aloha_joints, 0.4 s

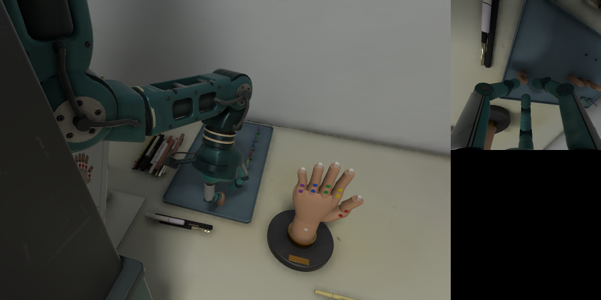R joints 31 -13 93 -11 -105 -23, 240 -105 61, 22 -3 -98, 96 -14 22, 25, tips 0 -21 152, 18 11 153, -18 11 153. Torso joints 837. Base. Camera -163 -214 553, 72 19 -67, 28 -96 3
[0.545, -0.231, 1.632, -0.187, -1.840, -0.407, 0.17, 0.000, -0.021, 0.152, 0.018, 0.011, 0.153, -0.018, 0.011, 0.153, 0.837, 0.000, 0.000, 0.000]

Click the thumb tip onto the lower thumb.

[0.547, -0.221, 1.551, -0.172, -1.770, -0.388, 0.19, 0.000, -0.022, 0.153, 0.019, 0.012, 0.153, -0.018, 0.011, 0.153, 0.837, 0.000, 0.000, 0.000]
